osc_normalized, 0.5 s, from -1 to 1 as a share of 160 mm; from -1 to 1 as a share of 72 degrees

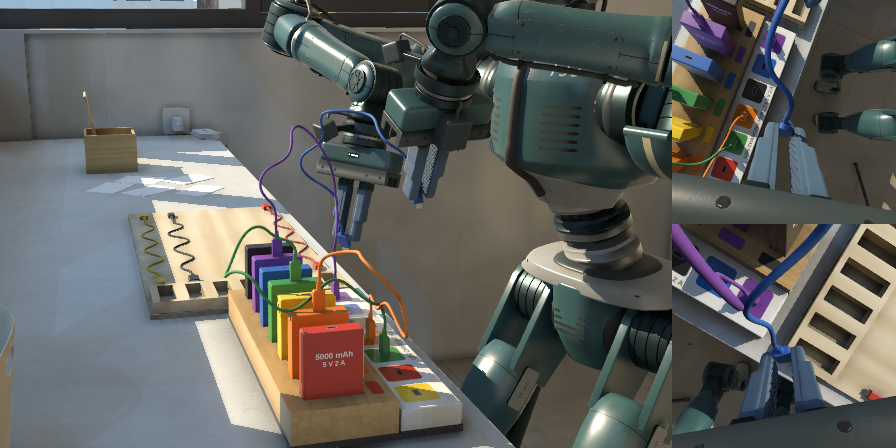R 393 -78 108, 26 6 -96, 43 -90 6, 15. L 439 141 217, -9 -40 -91, -99 16 3, 12. Base. Camera 1079 935 431, -53 -81 -25, -84 55 1

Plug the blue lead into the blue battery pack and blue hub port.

[0.054, 0.489, -0.040, 0.053, -0.271, -0.361, 1.00, 0.669, -0.260, -0.146, -0.238, 0.049, -0.083, 1.00, 0.000, 0.000, 0.000]
